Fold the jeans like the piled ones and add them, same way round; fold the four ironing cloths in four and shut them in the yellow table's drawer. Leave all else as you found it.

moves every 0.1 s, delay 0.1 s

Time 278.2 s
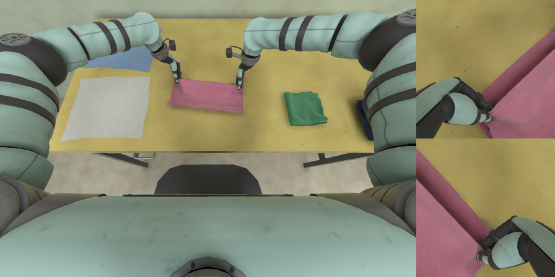C572 R531623348493581441510559580000t512539603i518547606m503544604e582544307 L466623356516580442477446419000t508458603i518459605m502451607e413553305 E500563

R501500500516501498500t500471501i500520498m501516500 L501499501516498503500t507530501i499476500m502484498
R501500501515501498500t500484501i500512499m501512500 L501500501515498503500t503521500i499485499m501491499e493491498
R501500501515501498500t500494500i500505500m500506500 L500500502515498503500t500510500i500494500
R501499500516501498500m500503500 L500499502515498503500t499503500i500499500
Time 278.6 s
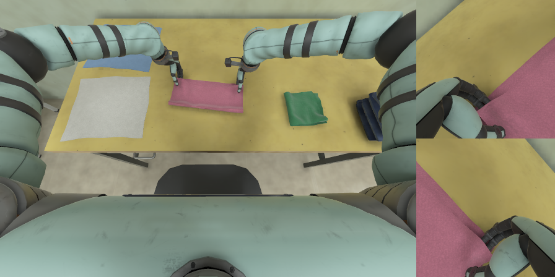C572 R531624349495592462513538592041t513512604i518566605m504564605e586541306 L466624358514592463482466408039t514486604i518434605m504434605e407548303 E500563

R501499500516501497500t500502500i500499500 L500499501516499503500
R501500500515501497500t500501500 L500500500516499503500i500501500
R501500500515501498500 L500500501515498503500
R502500500516501498500e500504500 L500500501515498504500
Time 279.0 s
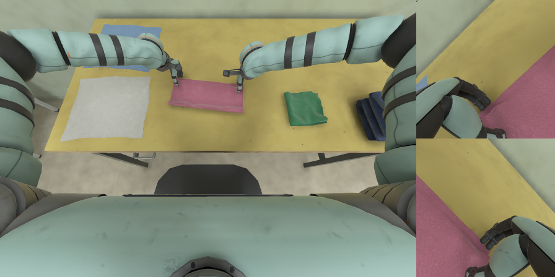C572 R532624351499599485515515598040t513513604i518565605m504566605e588540305 L466624359510599486486488402041t513488604i518434605m504434605e404546302 E500563

R501499500516501497500 L500499501516498504500
R501499500516501497500 L500499501516498503500
R501499499516501498500 L499499500516498503500
R501499499514501498500 L499499500515498503500
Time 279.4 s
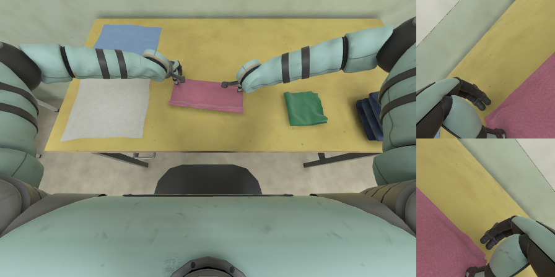C572 R532624352502599510517490598040t513513604i518566605m504566605e588543305 L465625361505599510489510401041t513488604i518434605m504434605e402551300 E500563

R502499504509501499500 L500499505509499502500
R504500510 L499499510
R506499513 L498498512e506497504
R506498513 L498498513e507497504
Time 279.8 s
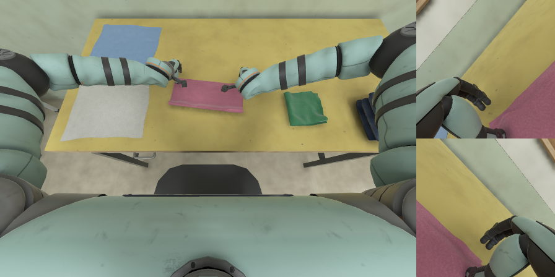C572 R534625355503598521518479596040t513513604i518566605m504566605e588546305 L465625365502598521490521403041t513488604i518434605m504434605e402555299 E500563

R505498513 L498499512e507499504
R505498512 L498498512e507500504
R505499512 L498498512e507500504
R505497513 L499497512e507499504
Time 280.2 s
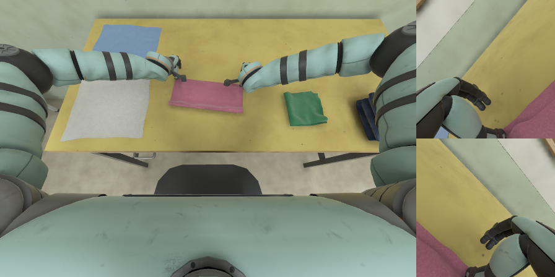C572 R536625362503598520518479596040t513513604i518566605m504566605e588546305 L464625371502598521490521403041t513488604i518434605m504434605e404554301 E500563

R504492511 L499492510e505496503
R503485508 L498485508e503492503
R502479503 L499479504e500488502
R501478499 L500478500e499488501
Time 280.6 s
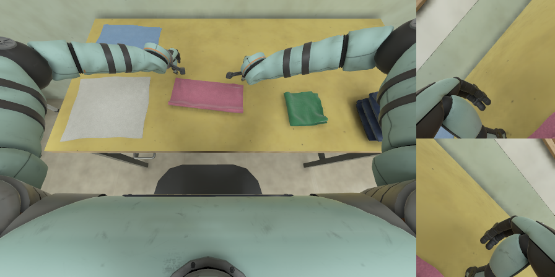C572 R537621366503598520518479596040t513513604i518566605m504566605e588544305 L463621375502598521490521403041t513488604i518434605m504434605e406552302 E500563

R500485499 L500485498e499492500
hold
hold
R500499499
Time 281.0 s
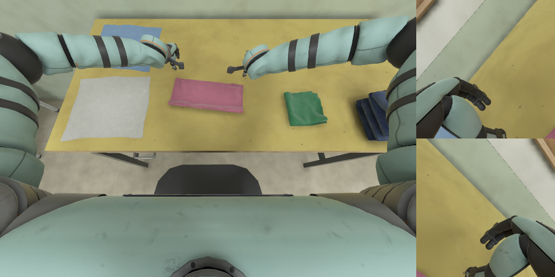C572 R538616366503598521517479596040t513513604i518566605m504566605e589540305 L463616375502598521490521403041t513488604i518434605m504434605e405548302 E500563

hold
hold
hold
R500497499 L500498499
hold
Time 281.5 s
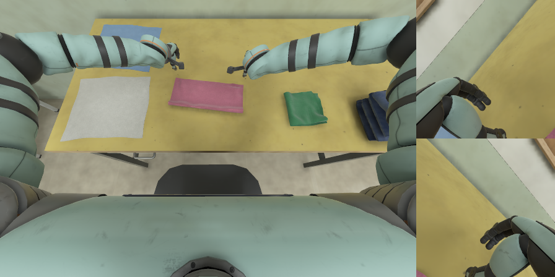C572 R538616366503598521517479596040t513513604i518566605m504566605e589540304 L463616375502598521490521403041t513488604i518434605m504434605e405548302 E500563

L500498499
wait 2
R504494492499498500500t500498500i500503500m500503500 L500497496500504500500t500502500i500498500m500498500
R509490486498497500500 L500496494499508500500
R511488484498496500500t500498500i500502500m500502500e514487492 L500495492498510500500i500498500
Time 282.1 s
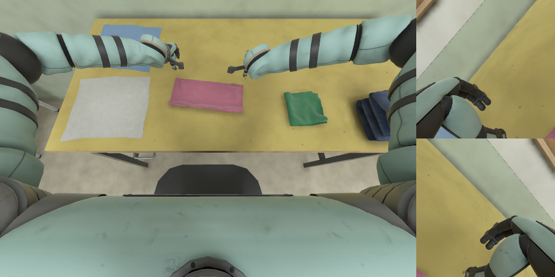C572 R538615365503598520516480597041t513513604i518566605m504566605e591539303 L463616375502598520487521403041t513488604i518434605m504434605e404548301 E500563

R512487484498496500500 L500495492498511501500
R512487483497496500500 L500495492498512501500
R512487482497496500500 L501495491498512500500
R513487482497496500500 L501496491498513500500
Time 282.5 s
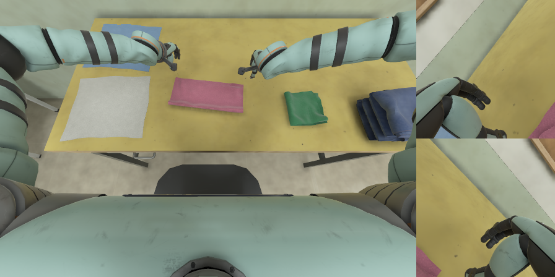C572 R543610358502599517510483598044t513511604i518568605m504568605e598533299 L463614372505598517471518406044t513489604i518432605m504432605e401544300 E500563

R514486481497496500500 L501497491498514501500
R514487481498496500500 L500497490498514501500
R514488481498496501500 L501497490497514501500e506479502
R514488481497497500500 L502497489497514501500e510476504
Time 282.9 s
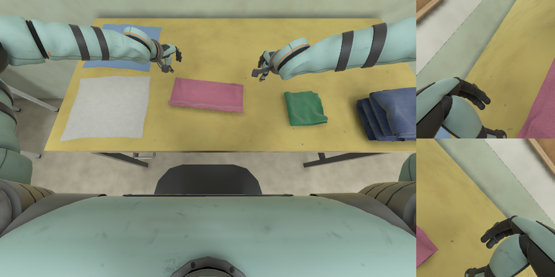C572 R549604350501599513504487599044t513511604i518568605m504568605e607528291 L464613368507599513452515414044t513489604i518432605m504432605e399539299 E500563

R514489481497498500500 L502498489498515501500
R514491481498498500500 L501499489498515501500e518474506
R513491482498499500500 L501498490499515501500e501497500
R512493483498500500500 L502498489500516502500
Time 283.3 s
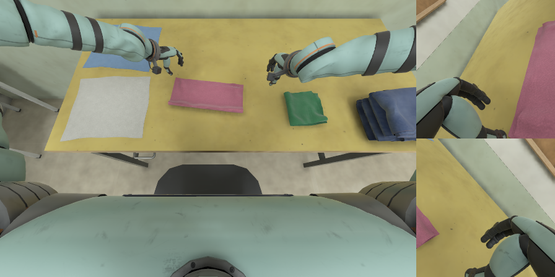C572 R556601342500599510500490599044t513511604i518568605m504568605e614524283 L464613364508599508433511426044t513489604i518432605m504432605e404528301 E500563

R510494484498500500500 L501499487499516501500
R509494486498500500500 L501499488499516501500
R509496488498500500500 L501500488499517501500
R508496488 L502500488500517501500
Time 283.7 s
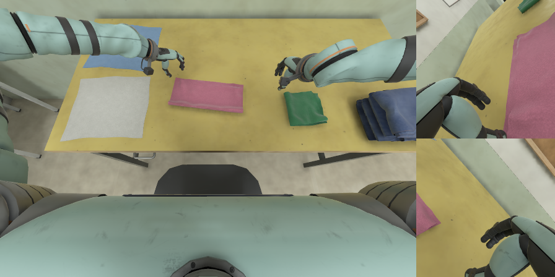C572 R561598335500600507500493600044t513511604i518568605m504568605e619522275 L465613360507600505418509444044t513489604i518432605m504432605e398538298 E500563

R508496488499500500500 L502500489500516501500
R507497489498500500500 L502500489499515501500
R507497489 L502501489499515501500
R508497489 L502502490500515502500
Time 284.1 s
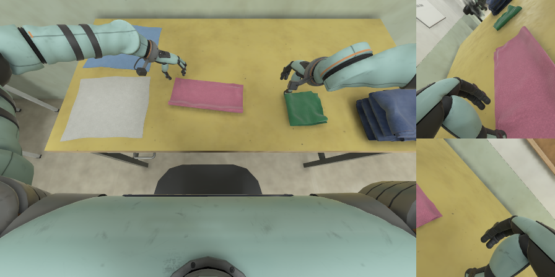C572 R564597330500600505500495600044t513511604i518568605m504568605e622521270 L466614355506600503406507466044t513489604i518432605m504432605e395545297 E500563

R508497489499500499500 L502502490500514502500
R508496488 L502502491500514501500
R509496488499500500500 L502503491500514501500
R510496487 L502504490499513502500e508504504
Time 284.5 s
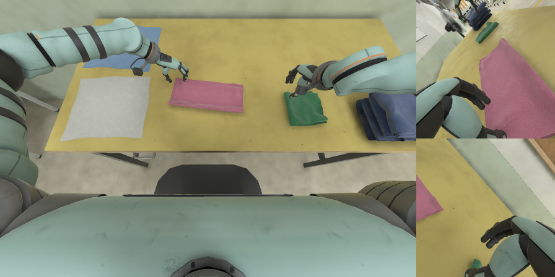C572 R568596326500600504500496600044t513511604i518568605m504568605e625521263 L467615351505600501401505488044t513489604i518432605m504432605e397549297 E500563

R511495485499500500500 L501505491499512502500e508504505
R514494481 L501507493500510501500e507507504
R517493479499500500500 L501510494500508501500
R516492482 L501513496
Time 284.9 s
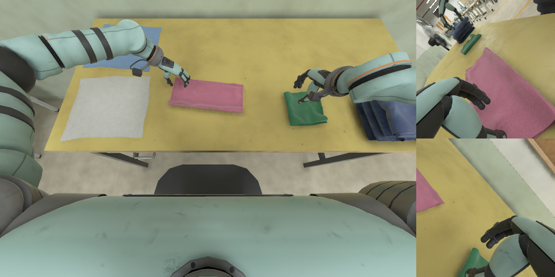C572 R574595319500600503500497600044t513511604i518568605m504568605e628520253 L467618347503600500400503506044t513489604i518432605m504432605e399551299 E500563

R514492486 L500517498500501500500
R507494491 L499513499
R501497496 L499505499
hold
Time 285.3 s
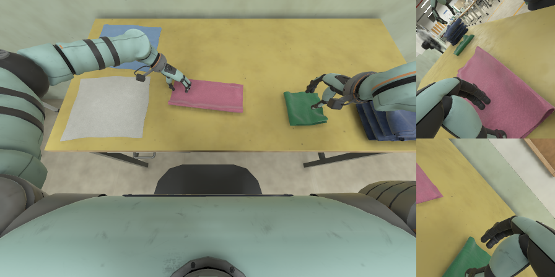C572 R579592313500600502500498600044t513511604i518568605m504568605e630520241 L468625347502600499401502511044t513489604i518432605m504432605e401556299 E500563

R500499499
hold
hold
L500500499
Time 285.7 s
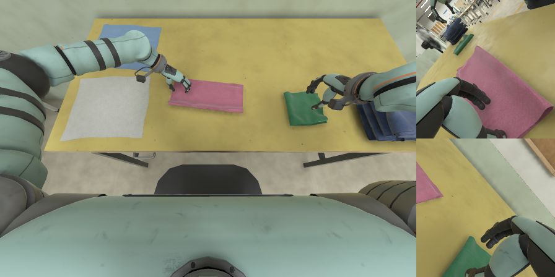C572 R580592313500600502500498600044t513511604i518568605m504568605e630520240 L468625347502600500401502510044t513489604i518432605m504432605e401556299 E500563

L500502499
hold
L499501499
L499501499
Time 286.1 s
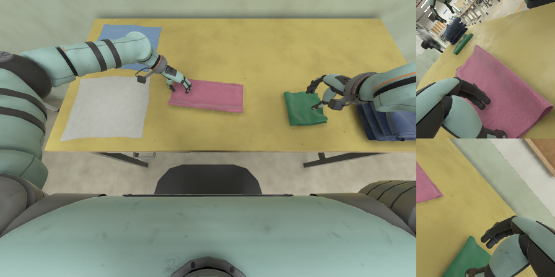C572 R580592313500600502500498600044t513511604i518568605m504568605e630520240 L468626347502600500401502510044t513489604i518432605m504432605e401557299 E500563

hold
L500499499
L500500499
L499501499
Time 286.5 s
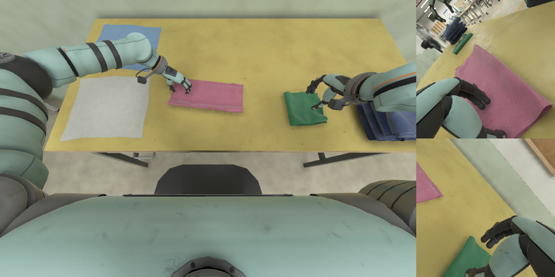C572 R580592313500600502500498600044t513511604i518568605m504568605e630520241 L468627347502600500401502510045t513489604i518432605m504432605e402557299 E500563

L499501499
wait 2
L500501499t500495500i500505500m500505500
L501501499
L502501499i500505500
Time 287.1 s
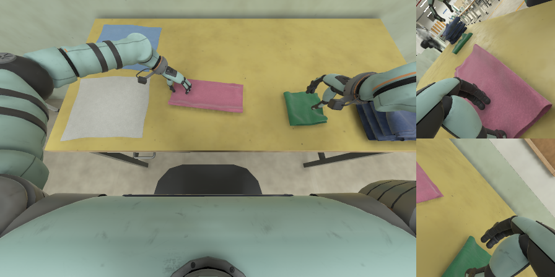C572 R579592313500600502500498600044t513511604i518568605m504568605e630520241 L468627347502600500401502510044t513490604i518433605m504433605e402557299 E500563

L503501499t500495500i500505500m500504500
L503501498i500505500m500504500
L503501498t500495500i500505500m500504500
Lt500495500i500505500m500504500
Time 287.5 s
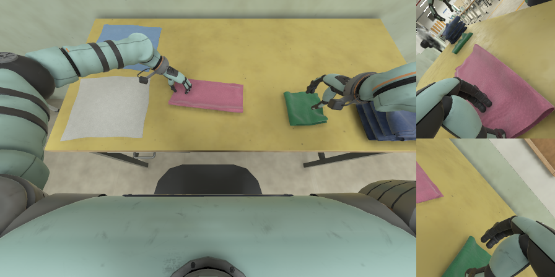C572 R580592313500600502500498600044t513511604i518568605m504568605e630520241 L469627347501600500401501510036t513488604i518440605m504439605e402557300 E500563

L502501499t500495500i500505500m500504500
L503501498t500495500i500505500m500504500
L503501498t500495500i500505500m500504500
L503501499t500494500i500505500m500504500
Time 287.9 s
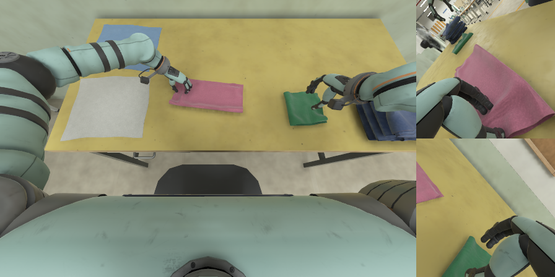C572 R580592313500600502500498600044t513511604i518568605m504568605e630520241 L470627347502600500401502510029t512486604i518445605m504443605e403558300 E500563

L503501499i500505500m499504500
L502501498t500494500i500505500m499504500
L502501498t500493500i500506500m500505500
L502501499t501493500i500506500m500505500
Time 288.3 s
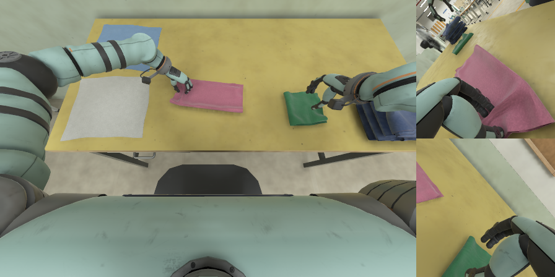C572 R579592313500600502500498600044t513511604i518568605m504568605e630520241 L471627347502600500401502510022t512484605i518450606m503448605e404558300 E500563

L502501499t501492499i500507499m500505500
L502501498t501492500i500507499m500505500
Lt501497499i500507498m500505500
Lm500505500
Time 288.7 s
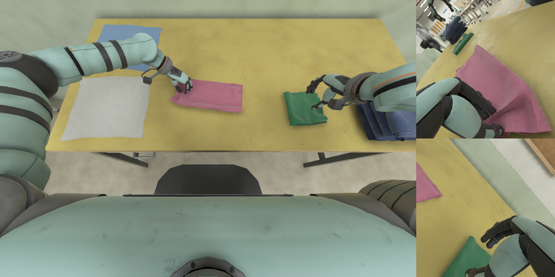C572 R580592313500600502500498600044t513511604i518568605m504568605e630520241 L472627347502600500401502510013t512480605i518456606m503453605e404558301 E500563

Lt501497499m500506499
Lm500506500
L499500499t501490499m500502499
Lt502477494i498510496m501505497
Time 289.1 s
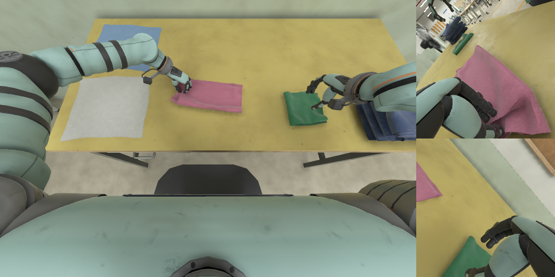C572 R579592313500600502500498600044t513511604i518568605m504568605e630520241 L472627347502600500401502510010t512481605i518460605m503458606e404558301 E500563

L499501499t504465486i497517490m501510493
Lt504464483i497520488m501511493
Li498521488
Lt504469485m500511494
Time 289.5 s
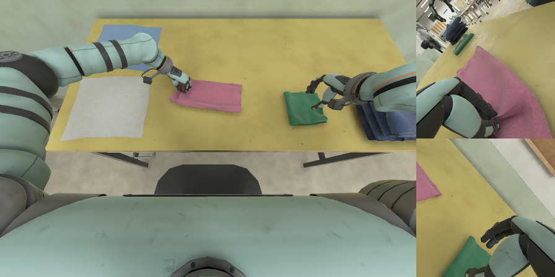C572 R579592313500600502500498600044t513511604i518568605m504568605e630520241 L472627347502600500401502510000t513473603i517461604m505460604e404558301 E500563

Lt504469485
L498503499t504468484i497522487m501512494
Lt504467484m501513494
hold
Li496522486m502513493
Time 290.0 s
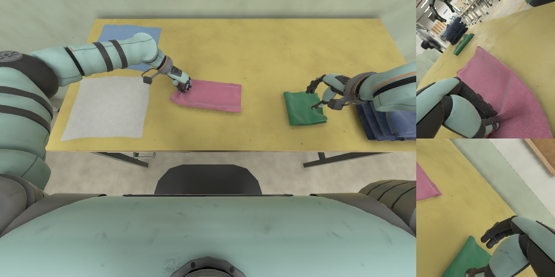C572 R579592313500600502500498600044t513511604i518568605m504568605e629520241 L473627347502600500401502510000t513473604i518461604m503461605e404558301 E500563

hold
Lt504466483
L500499499500500501500
L503493498500500503500
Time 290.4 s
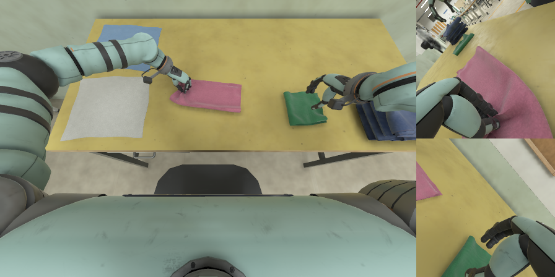C572 R579592313500600502500498600044t513511604i518568605m504568605e629520241 L473627347502600500401502510000t513472604i518461605m503461605e404558301 E500563

L506487498500501504500
L509482498501501504500t504466483
L512481497501500505500
L514482497501500506500
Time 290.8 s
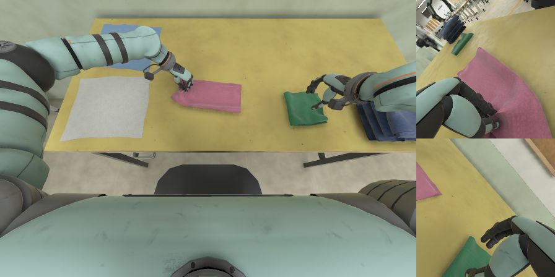C572 R580592313500600502500498600044t513511604i518568605m504568605e630520240 L475622346497600500401497511000t513472604i518460605m503461606e406553302 E500563

L516483497501501507500
L517485498501500507500
L517487498500500507500
L517488497500500507500
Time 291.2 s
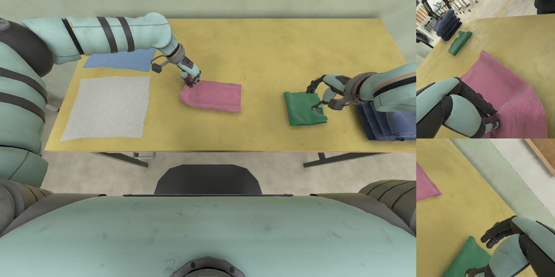C572 R579592313500600502500498600044t513511604i518568605m504568605e630520240 L482615346487599502402486511000t513472604i518460605m503460606e412546306 E500563

L516490496501500506500e521486507
L515492496501500505500
L509494497501500503500
L503497499
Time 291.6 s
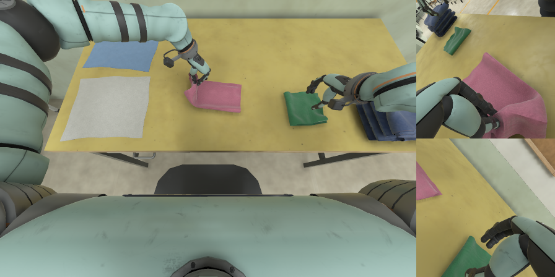C572 R579592313500600502500498600044t513511604i518568605m504568605e629520240 L489611345477597502403477511000t513472604i518460605m503461606e421539309 E500563

L500498499500500500500
hold
L499499499
L499499499
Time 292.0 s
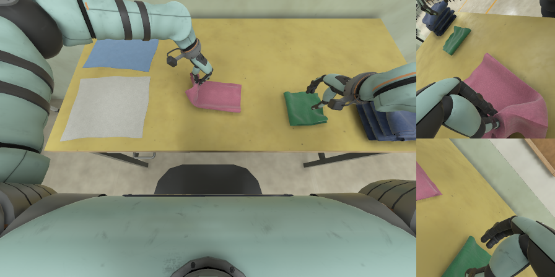C572 R579592313500600502500498600044t513511604i518568605m504568605e630520240 L490611345476597503404476511000t513472604i518460605m503461606e422539309 E500563

hold
L498499499
hold
hold
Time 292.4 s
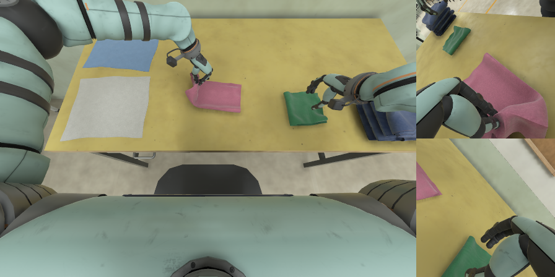C572 R579592313500600502500498600044t513511604i518568605m504568605e629520240 L490611345476597503404476511000t513472604i518460605m503461606e422539309 E500563

L499499499
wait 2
L506499498500500502500
L512499497501500505500
L516500497501500507500
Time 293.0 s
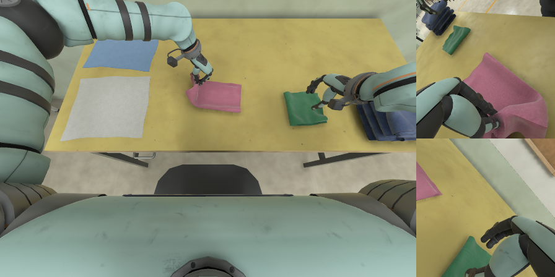C572 R579592313500600502500498600044t513511604i518568605m504568605e630520240 L491611345475597503404475511000t513472604i518460605m503461606e423539309 E500563

L518501497501500507500
L519501497501500508500
L520502496501500508500
L520505496502500508500
